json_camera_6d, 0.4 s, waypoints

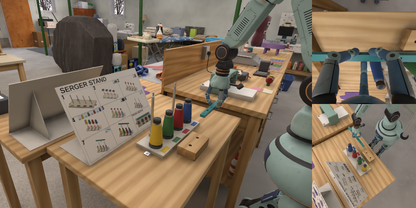R 294 2 957, -6 91 41, -91 12 -40, 29, tips 0 -22 146, 19 11 145, -21 12 146. Camera 505, 5 -91 -41
{"arm": {"position": [0.294, 0.002, 0.957], "rotation": [0.420, 0.393, -0.818, -0.906, 0.125, -0.405], "gripper": 0.029, "thumb": [0.000, -0.022, 0.146], "index": [0.019, 0.011, 0.145], "middle": [-0.021, 0.012, 0.146]}}

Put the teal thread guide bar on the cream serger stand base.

{"arm": {"position": [0.225, -0.050, 0.916], "rotation": [0.420, 0.387, -0.821, -0.906, 0.123, -0.406], "gripper": 0.013, "thumb": [0.000, -0.019, 0.145], "index": [0.015, 0.009, 0.144], "middle": [-0.016, 0.008, 0.144]}}
